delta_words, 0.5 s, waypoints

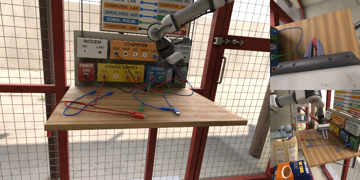R 209 126 719, 59 80 12, 21 0 -98, 12. Base. Camera 231, 2 26 97, 100 -7 0

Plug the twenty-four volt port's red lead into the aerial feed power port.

R left 15 up 84 away 90 tipnear 2 ccw 48 tipleft 4 close 12 B500500500
